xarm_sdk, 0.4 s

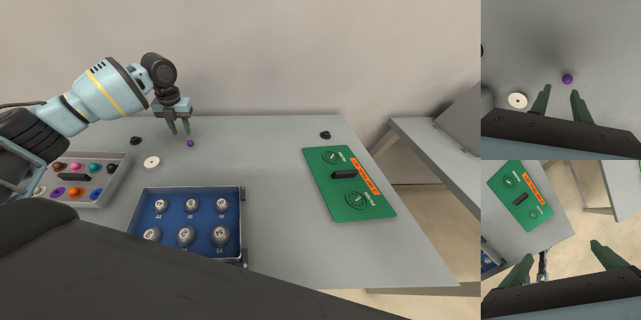R 410 -403 1150, 0 0 -100, 0 -100 0, 110. L 577 338 901, -1 0 -100, 24 -97 0, 38. Base. Camera 194 18 1288, 61 16 -78, 25 -97 0
right.set_servo_cartesian([409.8, -402.6, 1150.0, 180.0, 0.0, 0.0])
right.set_gripper_position(850)
left.set_servo_cartesian([576.7, 338.0, 900.7, -179.9, 0.8, 13.6])
left.set_gripper_position(295)
base.move(0.0, 0.0, 0.0)

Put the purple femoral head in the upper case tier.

right.set_servo_cartesian([409.5, -402.3, 1150.3, 180.0, 0.0, 0.0])
left.set_servo_cartesian([584.9, 326.5, 885.7, -180.0, 0.5, 13.6])
base.move(0.0, -0.2, 0.0)
